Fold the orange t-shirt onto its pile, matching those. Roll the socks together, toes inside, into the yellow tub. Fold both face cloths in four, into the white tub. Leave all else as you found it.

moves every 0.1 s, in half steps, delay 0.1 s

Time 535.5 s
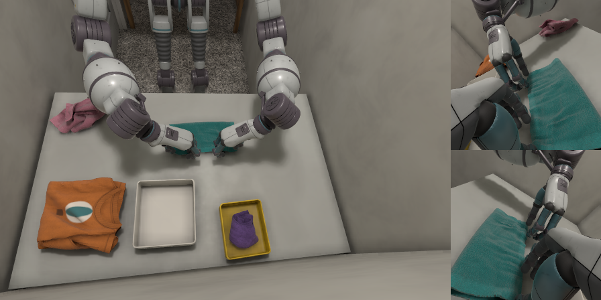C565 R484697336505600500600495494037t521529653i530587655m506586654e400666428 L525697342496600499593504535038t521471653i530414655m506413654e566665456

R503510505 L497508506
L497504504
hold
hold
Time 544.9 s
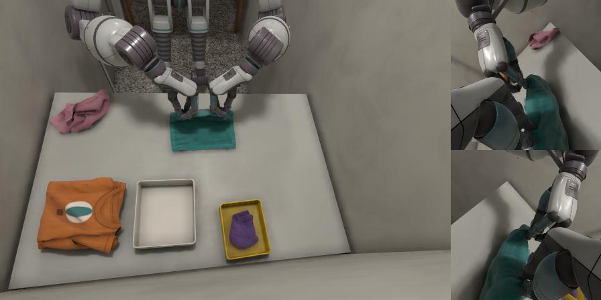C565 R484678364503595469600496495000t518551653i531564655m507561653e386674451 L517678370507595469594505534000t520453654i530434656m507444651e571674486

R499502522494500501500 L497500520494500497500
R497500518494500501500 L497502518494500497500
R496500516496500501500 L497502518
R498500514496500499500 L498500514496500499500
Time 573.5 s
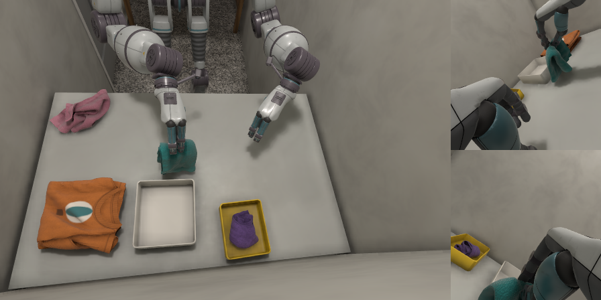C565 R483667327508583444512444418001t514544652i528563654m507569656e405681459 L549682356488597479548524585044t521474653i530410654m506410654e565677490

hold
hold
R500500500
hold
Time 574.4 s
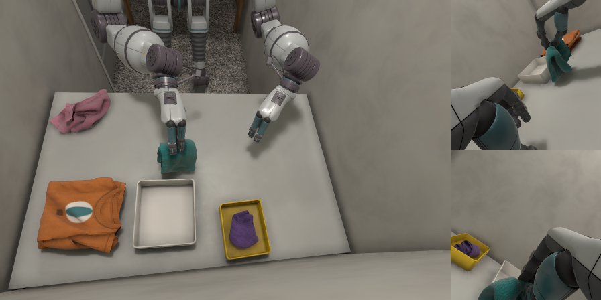C565 R483668327508583444512444418001t514544652i528563654m507569656e405681459 L549682356488597479548524585044t521474653i530410654m506410654e565677490

R498518500512500502500e474486472
R498524502516500502500e480488473
R499530506520500503500e487492476
R499530508520500503500
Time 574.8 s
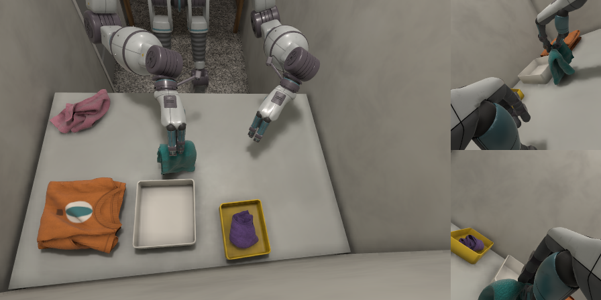C565 R483671327507587451513450414001t514544653i528563654m507569656e400679454 L549682356488597479548524585044t521474653i530410654m506410654e565677490

R498530512522500503500t510529490
R498532514522500503500i501484493
R498530516522500503500
R497528520520500503500i499484493m500487494
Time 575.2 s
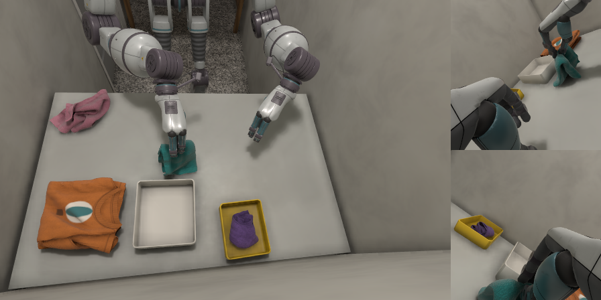C565 R483678330505593464514463408002t515544653i530563654m507568656e400678452 L549682356488597479548524585044t521474653i530410654m506410654e565677490

R497522520518500503500
R497520520514500502500
R498514516512500502500t509530489i498484493
R498512512510500501500
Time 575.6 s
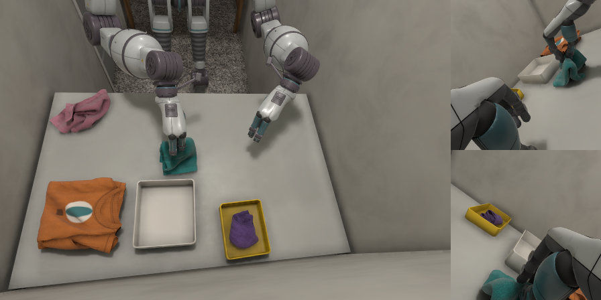C565 R482683334504597474515474405001t515543653i530562654m506567656e401678451 L549682356488597479548524585044t521474653i530410654m506410654e565677490

R499506506
hold
Rt510531489
hold
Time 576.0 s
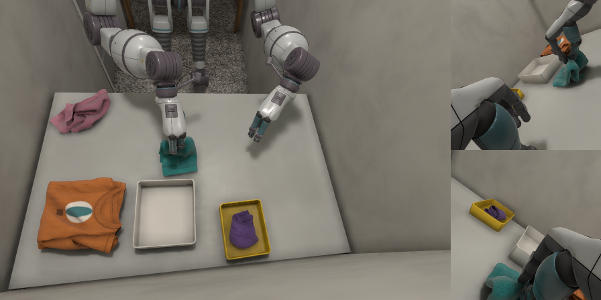C565 R482685336503598479515479403001t514543653i528562654m506567655e401678451 L549682356488597479548524585044t521474653i530410654m506410654e565677490

R500500502
R499498508498500500500
R498496514496500499500
R497496520494500499500
R497496522492500499500
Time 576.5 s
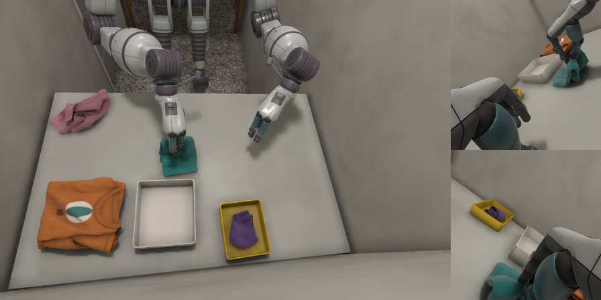C565 R482685338503597478515478404001t514543653i528562654m506567655e401678453 L549682355488597479548524585044t521474653i530410654m506410654e565677490

R496498528490500499500
R495494532490500499500e479506535
R494496538488500498500e476506541
R494496540486500498500m501487494e474508549
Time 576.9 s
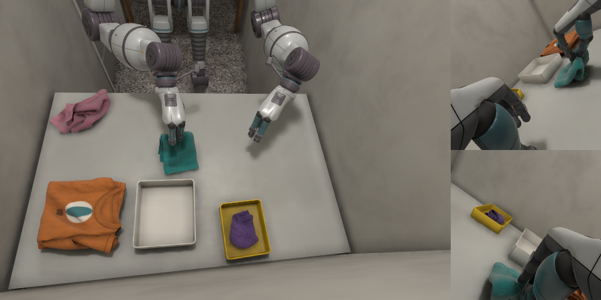C565 R481684343504596472514471405001t514543653i528562654m506567656e398680459 L549682356488597479548524585044t521474653i530410654m506410654e565677490

R493504545486500498500
R493502545486500498500i501483492
R493500545486500498500
R493502544488500498500i497484493
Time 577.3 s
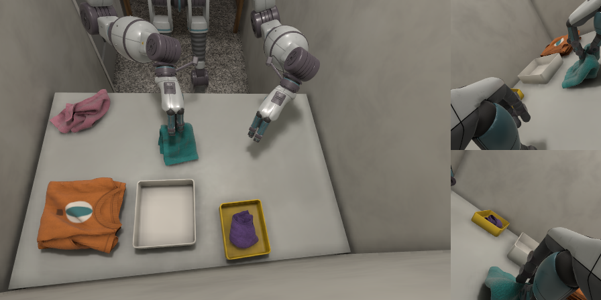C565 R480683352506592461514461409000t516544653i535559653m505567656e393682470 L549682356488597479548524585044t521474653i530410654m506410654e565677490

R494502540490500499500i492490496
R497502536490500499500i493489495
R496502530490500499500t509530489i497485493
R496502526492500499500e485500530
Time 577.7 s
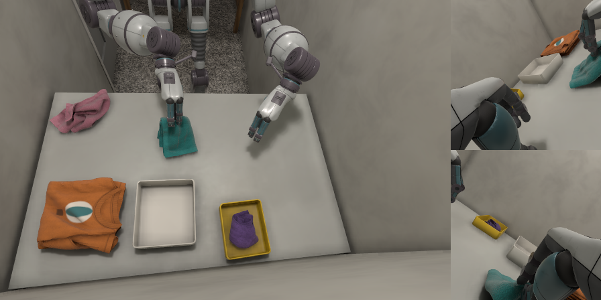C565 R478683360507589454513454412000t514544653i529561654m505567656e389683481 L549682356488597479548524585044t521474653i530410654m506410654e565677490

R497500520494500499500
R498502516496500499500i494488494
R499500510i493490495
hold
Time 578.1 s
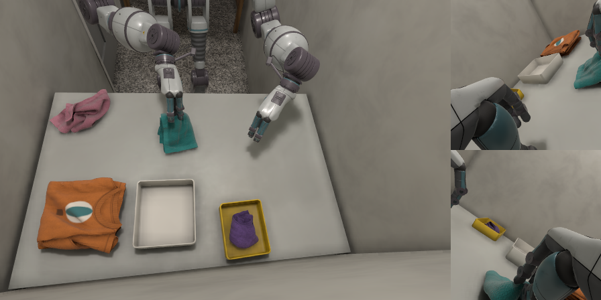C565 R478683364508587451513450414000t515545653i534558653m505567656e387683487 L549682356488597479548524585044t521474653i530410654m506410654e565678490

Ri496487493
hold
Ri499485493m502486493
hold
R500498500
R500490498502500500500
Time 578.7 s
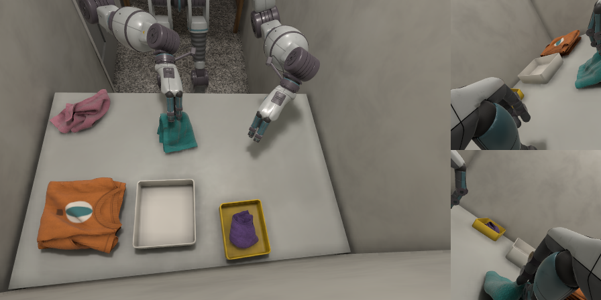C565 R478683364508587451513450414000t513546653i530560654m506568657e387683487 L549682356488597479548524585044t521474653i530410654m506410654e565678490

R501478494504500501500
R499470492506500501500
R498468490506502501500
R498466488506502501500
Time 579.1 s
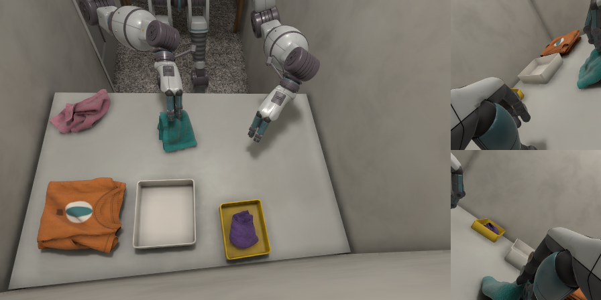C565 R478680363507588453513452413000t513546653i530560654m506568657e388683484 L549682356488597479548524585044t521474653i530410654m506410654e565678490

R498462484508502501500
R497460481510500501500e512494449
R497460477510500501500e512494445
R496468473510502501500e516494446
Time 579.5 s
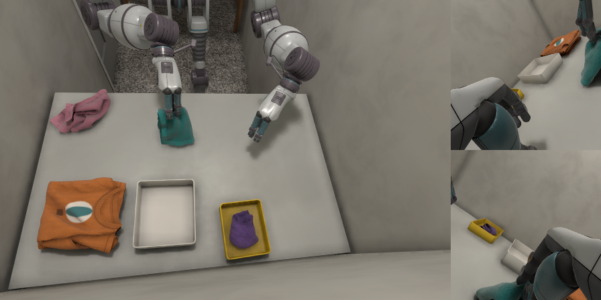C565 R477672361506590457512457411000t513546653i530560654m506568657e391682477 L549682356488597479548524585044t521474653i530410654m506410654e565677490

R497480469512502502500
R494486461512502502500
R491490454512502502500
R490496446514504502500
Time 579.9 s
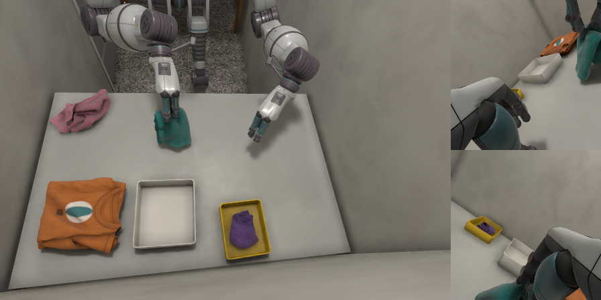C565 R476667354505593464512464408000t513546653i530560654m506568657e394681466 L549682356488597479548524585044t521474653i530410654m506410654e565677490

R489498440514504502500
R488496435512504502500
R490496434512502502500e513480439
R491496436510502500500e513478439
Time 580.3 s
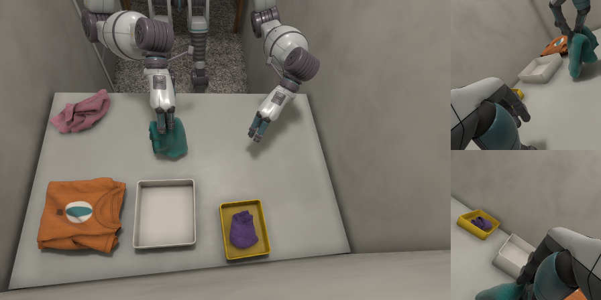C565 R474667343503596473510473404000t513546653i530559653m506568657e399679454 L549682356488597479548524585044t521474653i530410654m506410654e565677490

R491496438510504501500
R494502446510504501500
R498498449508502501500
R498500457508500501500
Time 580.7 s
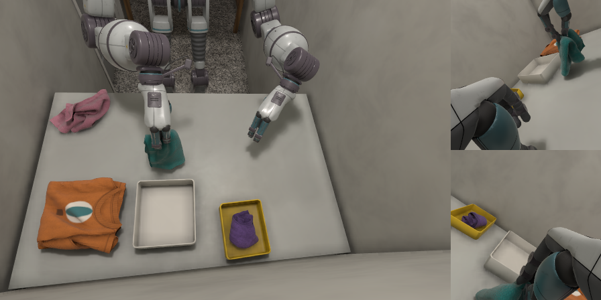C565 R472667331501598480508480402000t513546653i530559653m506568656e402674442 L549682356488597479548524585044t521474653i530410654m506410654e565677490

R499500464508500501500
R501502470508500499500
R502502472506500499500
R502504474506500501500e498484473
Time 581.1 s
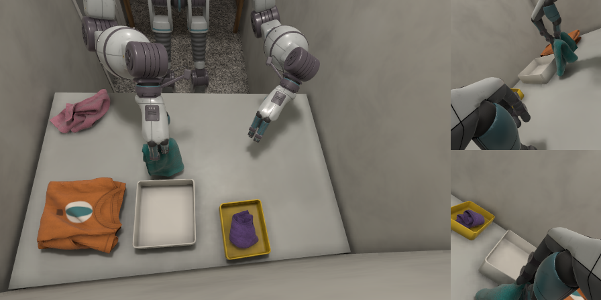C565 R472667323501599486508486401000t513545653i530559653m506568656e405671435 L549682356488597479548524585044t521474653i530410654m506410654e565677490

R501502478e488480470
R498502486502502500500e489486480
hold
hold
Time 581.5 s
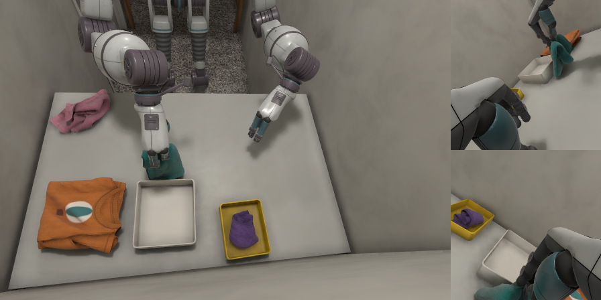C565 R472668318501599489508489401000t513545653i530559653m506568656e404668430 L549682355488597479548524585044t521474653i530410654m506410654e565677490

hold
hold
hold
hold
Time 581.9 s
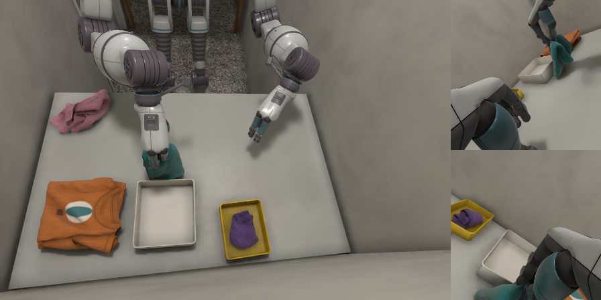C565 R473668319501599489508489401000t513545653i530559653m506568656e404668430 L549682356488597479548524585044t521474653i530410654m506410654e565677490

hold
hold
hold
hold
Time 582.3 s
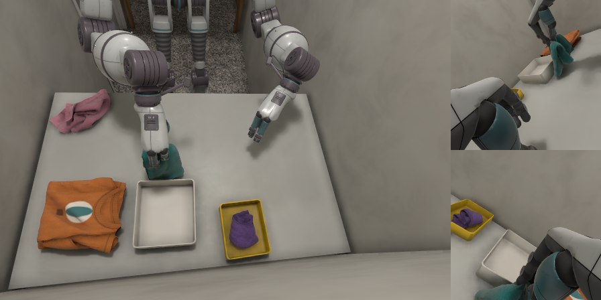C565 R472668319501599489508489401000t513545653i530559653m506568656e404668430 L549682356488597479548524585044t521474653i530410654m506410654e565677490

hold
hold
hold
hold
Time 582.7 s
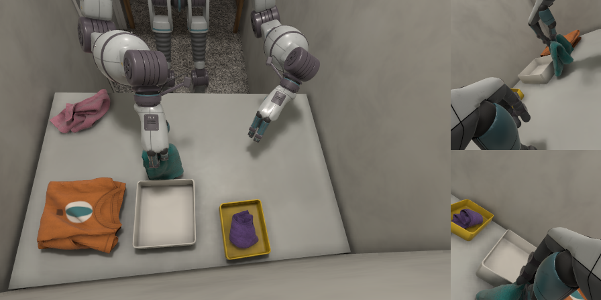C565 R472668319501599489508489401000t513545653i530559653m506568656e404668430 L549682356488597479548524585044t521474653i530410654m506410654e565677490

hold
hold
hold
R501502496502500500500
R501502490
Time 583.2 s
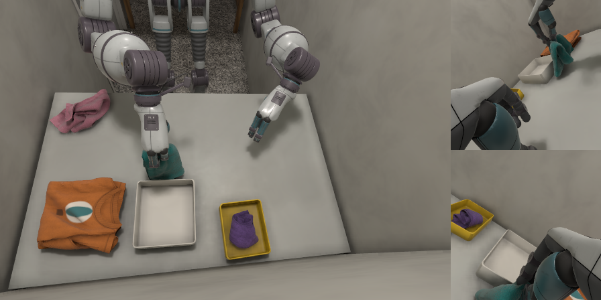C565 R472668319501599489508489401000t513545653i530559653m506568656e404668430 L549682356488597479548524585044t521474653i530410654m506410654e565677490

R502502484504500501500
R502502484
R501502482504500501500
R501504480504500501500
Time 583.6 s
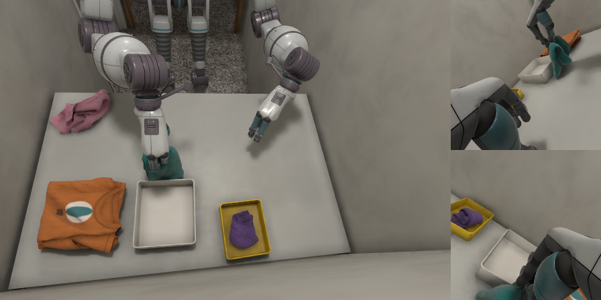C565 R473668316501600491508491401000t513545653i530559653m506568656e406667428 L549682356488597479548524585044t521474653i530410654m506410654e565677490

R502504476504500501500
R502508474504500501500
R500508472506500501500e490478470
R501508470506500499500e478468460
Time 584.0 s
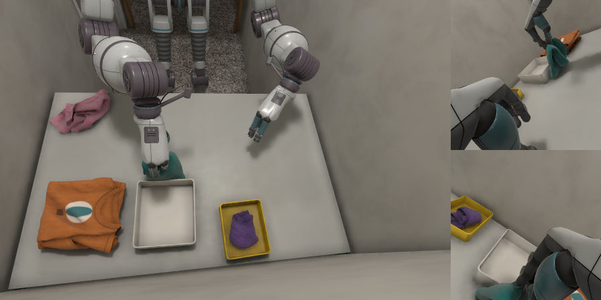C565 R473670312500600494508494400000t513545653i530559653m506568656e408664424 L549682356488597479548524585044t521474653i530410654m506410654e565677490

R499510465508500499500e488468462
R503512466508500499500e507476469
R503514466508500501500
R503516466508500501500
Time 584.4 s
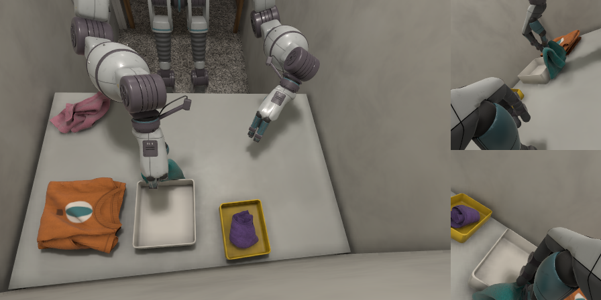C565 R473671306500600499508499400000t513545653i530559653m506568656e406658417 L549682356488597479548524585044t521474653i530410654m506410654e565677490

R503514466508500501500
R503516466508500499500e505470468
R501518470506500501500e489466466
R498516471504500501500e492472472
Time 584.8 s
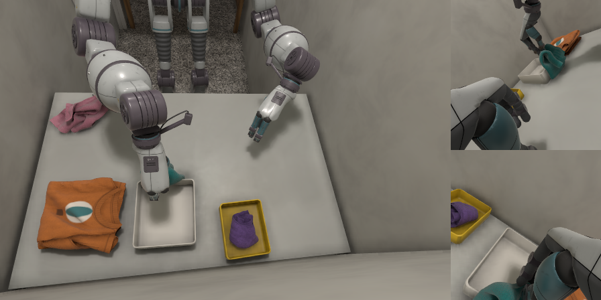C565 R474675299499600505508505400000t513545653i530559653m506568656e409654411 L549682356488597479548524585044t521474653i530410654m506410654e565677490

R502516476e504484484
R501516478502500498500
R501514482
R500514484502500500500
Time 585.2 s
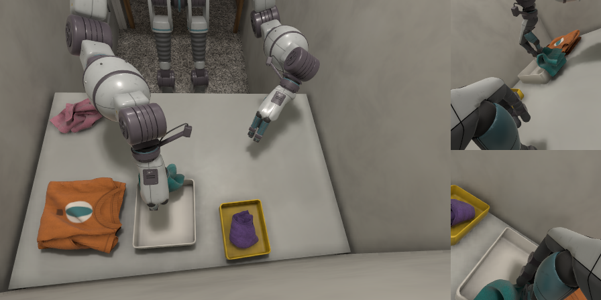C565 R474678293499600509508509401000t513545653i530559653m506568656e409649407 L549682356488597479548524585044t521474653i530410654m506410654e565677490

R500512486
R500510486
R500510488500500500500
R501510490502500500500
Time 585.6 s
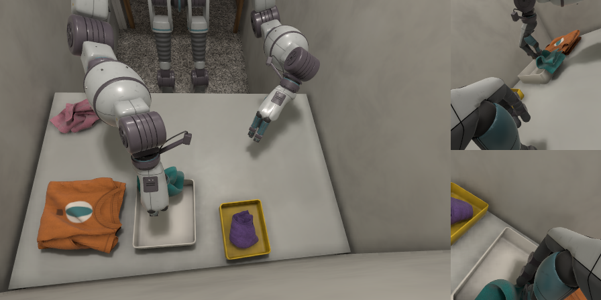C565 R475681290499600510508510401000t513545653i530559653m506568656e411648405 L549682356488597479548524585044t521474653i530410654m506410654e565677490

hold
hold
hold
hold
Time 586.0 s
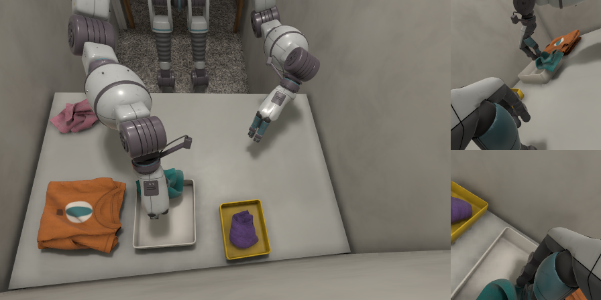C565 R475682289499599511508511401000t513545653i530559653m506568656e412647404 L549682356488597479548524585044t521474653i530410654m506410654e565677490

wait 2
R501502496
R501504492
R503506490
R504508488
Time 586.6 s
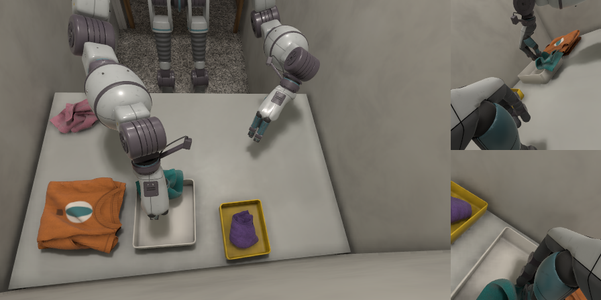C565 R475683288499599511508511401000t513545653i530559653m506568656e412647404 L549682356488597479548524585044t521474653i530410654m506410654e565677490

R504510486
R504512484
R507514483
R505516481
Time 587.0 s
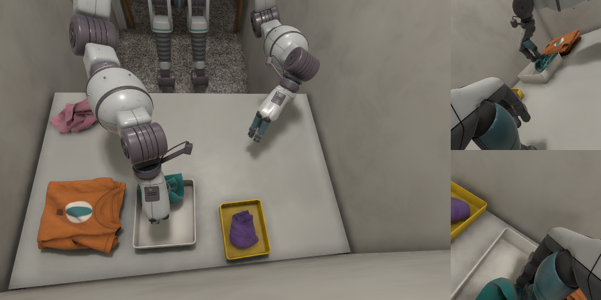C565 R475685286499599511508511401000t513545653i530559653m506568656e414645403 L549682356488597479548524585044t521474653i530410654m506410654e565677490

R505518481
R505518481
R505518481496500499500
R505516481
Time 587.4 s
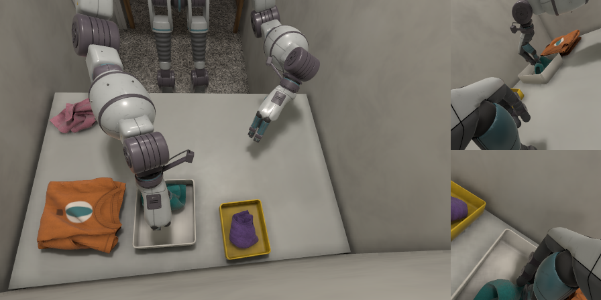C565 R477689282499599511508511401000t513545653i530559653m506568656e417643401 L549682356488597479548524585044t521474653i530410654m506410654e565677490

R502518484496500499500
R502514486
R502514488
R502510488496500499500
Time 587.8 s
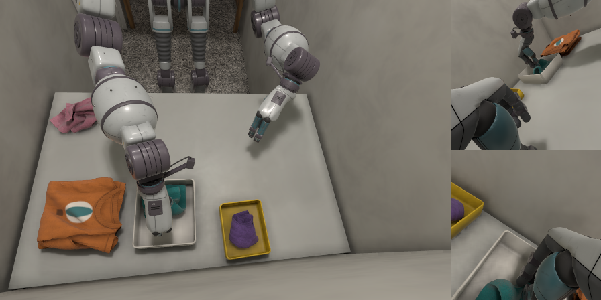C565 R477692278499600509508509401000t513545653i530559653m506568656e420642400 L549682356488597479548524585044t521474653i530410654m506410654e565677490

R501510490
R501508494
hold
R500500498
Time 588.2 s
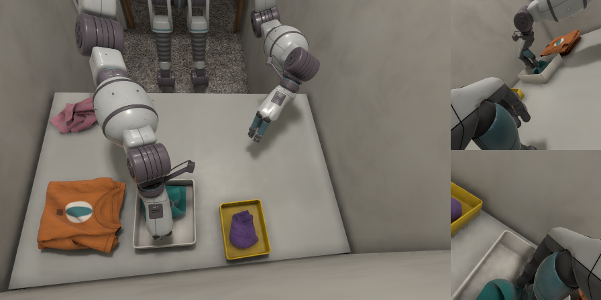C565 R478694276500600507508507401000t513545653i530559653m506568656e421641399 L549682356488597479548524585044t521474653i530410654m506410654e565677490

R500502500
hold
hold
R500498502498500500500t510520493i499495497m500493495
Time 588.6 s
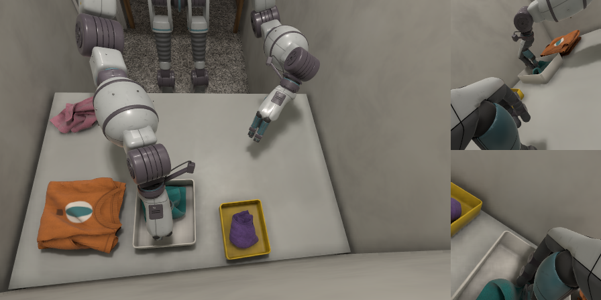C565 R478694276500600507508507401000t513545653i530559653m506568656e421641399 L549682356488597479548524585044t521474653i530410654m506410654e565677490

R500498502496500499500t509502498i500514502m499505497
R500498502496500501500t508490500i500520501m500512499
R500498502496500501500t509487501i500518501m500512499
R500498502494500499500t504487502i500514500m500509500
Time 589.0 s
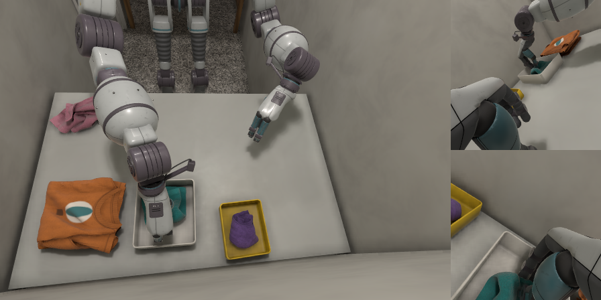C565 R478694276499600505508505400014t520541652i530574654m506577655e420642400 L549682356488597479548524585044t521474653i530410654m506410654e565677490

R500500502494500499500t501495501i500505500m500503500
R500498502494500499500t499500500
R500496502
R498500502498500500500
